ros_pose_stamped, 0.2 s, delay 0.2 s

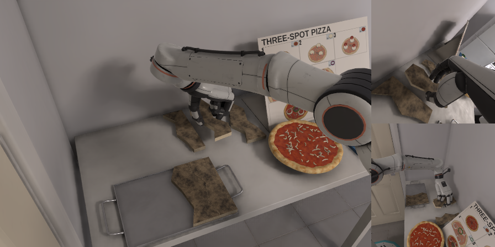R 647 -323 67, -1 -1 -100, -54 -84 2, 39, tips 21 39 176, 34 101 178, 10 99 177, -14 58 81, -31 58 73. Base. Camera 403 384 726, 31 -67 -68, -91 -41 -1
pose: {position: {x: 0.6466, y: -0.3227, z: 0.0665}, orientation: {x: 0.959, y: -0.283, z: -0.006, w: 0.006}}
gripper: {position: 0.0394}
thumb: {thumb_x: 0.0215, thumb_y: 0.0392, thumb_z: 0.1760}
index: {index_x: 0.0336, index_y: 0.1005, index_z: 0.1775}
middle: {middle_x: 0.0095, middle_y: 0.0994, middle_z: 0.1774}
ring: {ring_x: -0.0140, ring_y: 0.0584, ring_z: 0.0810}
little: {little_x: -0.0308, little_y: 0.0582, little_z: 0.0733}
base: {forward: 0.0000, left: 0.0000, turn_left: 0.000}

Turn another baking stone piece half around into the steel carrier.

pose: {position: {x: 0.6513, y: -0.2780, z: 0.0704}, orientation: {x: 0.999, y: -0.053, z: -0.005, w: 0.001}}
gripper: {position: 0.0248}
thumb: {thumb_x: 0.0234, thumb_y: 0.0662, thumb_z: 0.1678}
index: {index_x: 0.0323, index_y: 0.0876, index_z: 0.1746}
middle: {middle_x: 0.0084, middle_y: 0.0869, middle_z: 0.1729}
ring: {ring_x: -0.0141, ring_y: 0.0595, ring_z: 0.0799}
little: {little_x: -0.0308, little_y: 0.0591, little_z: 0.0725}
